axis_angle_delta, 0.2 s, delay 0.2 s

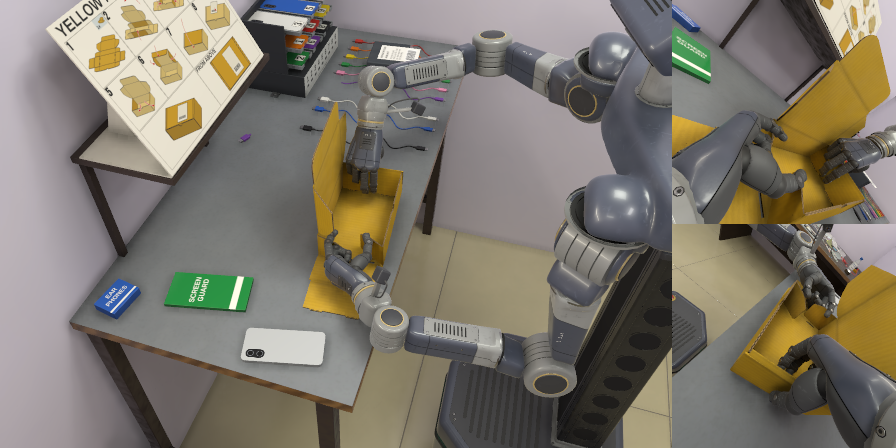R 515 -109 44, 0 -7 -100, -6 100 -7, 22, tips 15 25 126, 24 62 125, 6 61 125, -10 43 65, -21 40 55. L 509 89 62, 9 -99 -8, -100 -8 -2, 33, tips 25 -16 124, 19 -83 127, 6 -45 64, -10 -43 56, -22 -42 51. Base. Camera 273 907 1005, 21 -65 -73, -96 -29 -2

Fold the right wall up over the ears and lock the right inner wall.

right position: 0.3 -0.6 0.4; rotation: 1.00 0.05 -0.07 7.9; gripper: 0.4; thumb: 0.0 1.1 -0.2; index: 0.0 0.0 0.0; middle: 0.0 0.1 0.0; ring: 0.0 -0.5 0.2; little: 0.0 0.0 0.3
left position: 0.1 0.0 -0.9; rotation: 0.38 0.91 0.17 0.9; gripper: 3.6; thumb: -0.9 0.3 0.0; index: -0.4 0.0 0.0; middle: 0.0 0.0 0.0; ring: 0.0 0.0 0.0; little: 0.1 0.0 0.0
base: 0.0 0.0 -0.1
